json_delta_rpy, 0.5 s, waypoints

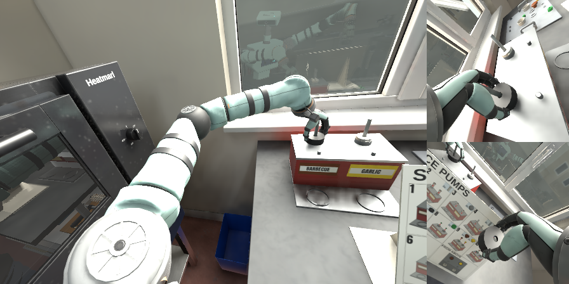R 633 -239 296, -1 1 -100, 83 56 0, 47, tips 13 9 105, 20 69 105, 5 69 105. L 676 284 153, -2 0 -100, -97 26 1, 46, tips 7 -12 104, 20 -71 105, 5 -71 105. Base. Head 54 26. Camera 160 75 497, 43 72 -54, 79 -59 -17

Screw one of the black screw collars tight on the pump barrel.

{"right": {"position": {"x": 0.1, "y": 0.2, "z": 0.2}, "rotation": {"roll": 0.1, "pitch": 0.0, "yaw": 0.0}, "grip": 0.40, "thumb": {"thumb_x": 0.6, "thumb_y": 19.8, "thumb_z": -2.9}, "index": {"index_x": -1.5, "index_y": -10.0, "index_z": -1.0}, "middle": {"middle_x": 0.0, "middle_y": -9.4, "middle_z": -2.0}}, "left": {"position": {"x": 0.3, "y": -0.1, "z": -0.5}, "rotation": {"roll": -0.3, "pitch": -0.3, "yaw": 16.7}, "grip": 0.35, "thumb": {"thumb_x": 14.1, "thumb_y": -19.5, "thumb_z": -3.5}, "index": {"index_x": -1.2, "index_y": 9.8, "index_z": -1.1}, "middle": {"middle_x": -0.6, "middle_y": 12.3, "middle_z": -2.3}}, "base": {"forward": 0.1, "left": 0.2, "turn_left": 0.1}}
